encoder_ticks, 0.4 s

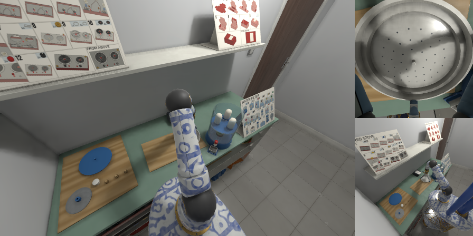R joints 12 45 -25 102 28 39 82, 466 -246 888, 0 -1 -100, -71 -71 0, 142, tips 0 -101 133, 88 51 134, -88 51 134. Torso joints 593. Base. Camera 11 110 1622, 63 -36 -69, -50 -87 0
2186,2559,1762,3206,2364,2494,2985,142,0,-101,133,88,51,134,-88,51,134,593,0,0,2048

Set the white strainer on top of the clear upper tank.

2157,2480,1716,3199,2322,2579,3015,142,0,-83,142,61,35,147,-61,35,147,593,0,0,2048
